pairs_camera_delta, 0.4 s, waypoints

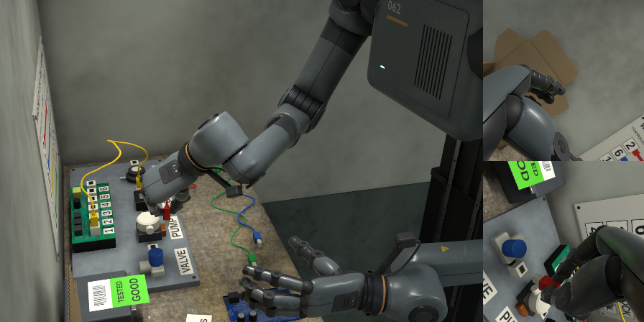R -150 87 1169, -13 43 89, -92 28 -27, 1, tips 28 33 124, 24 57 125, 6 43 67, -13 40 59. L 49 149 906, -78 -38 50, 62 -33 71, 96, tips 17 13 122, 29 -106 123, 6 -107 125, -18 -107 121. Base. Camera 788, 2 -87 -49

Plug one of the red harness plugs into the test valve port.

R: position x=-26 y=+24 z=+9 rotation rx=+15.2 ry=-5.8 rz=-0.2 grip=-1 thumb thumb_x=+1 thumb_y=+31 thumb_z=-13 index index_x=-2 index_y=-30 index_z=-16 middle middle_x=+0 middle_y=+0 middle_z=+0 ring ring_x=+0 ring_y=+0 ring_z=+0 | L: position x=+0 y=+0 z=+0 | base forward=+0 left=+0 turn_left=+0.0
